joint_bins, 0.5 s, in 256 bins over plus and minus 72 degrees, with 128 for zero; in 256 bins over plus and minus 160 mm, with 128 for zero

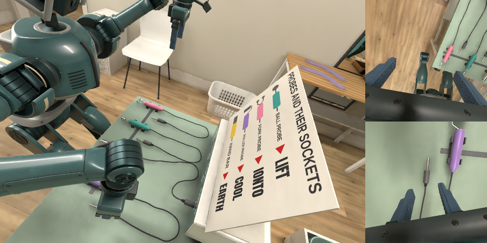R joints 126 65 -119 96 -72 103 15, 412 -389 73, -19 -5 -98, -22 98 0, 46. L joints 130 37 -89 87 -57 115 -122, 404 182 278, 0 0 -100, 0 -100 0, 110. Torso joints 255. Base. Camera 532 -544 572, -2 71 -70, 96 22 20

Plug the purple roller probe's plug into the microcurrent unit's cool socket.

126 136 127 133 128 123 155 106 128 128 128 128 128 128 128 255 128 128 128 128
